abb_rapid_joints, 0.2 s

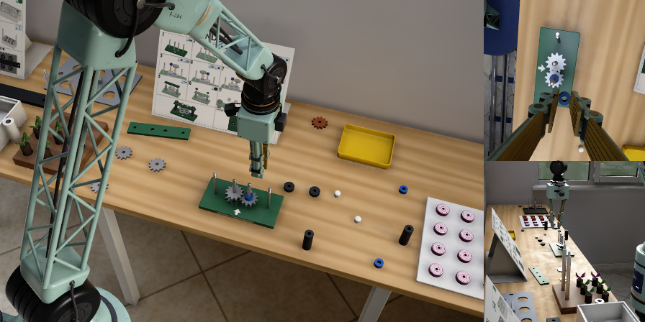R joints 27 20 122 -1 36 64, 559 -277 154, 1 -2 -100, 100 0 1, 22. Torso joints 19. Base. Camera -313 -502 1265, 61 19 -77, 31 -95 1
MoveAbsJ [27.2,20.5,122.4,-1.4,35.8,64.1], vmax, fine, tool0;
g_MoveTo 21.8;
Set_torso [18.7];
Set_base [0.0,0.0,0.0];

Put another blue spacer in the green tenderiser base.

MoveAbsJ [25.1,18.5,125.5,-0.1,35.9,65.2], vmax, fine, tool0;
g_MoveTo 11.1;
Set_base [0.0,0.1,0.0];
